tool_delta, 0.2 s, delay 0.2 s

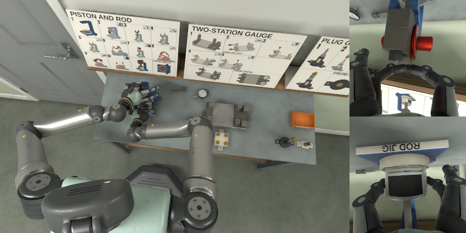R -166 1250 428, 11 50 86, -99 0 12, 77, tips 0 -52 145, 23 78 145, 0 43 145, -23 77 145. L -159 1082 461, 34 55 76, -93 6 37, 7, tips 0 14 129, 23 -84 142, 0 -10 131, -23 -84 142. Base. Camera 1307, 0 96 27, 100 0 0

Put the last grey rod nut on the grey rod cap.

R499500499500500500485t500514499i500501500m500480497r500501500 L502500501500500500493t500497499i500500500m500507495r500500500 B500500500
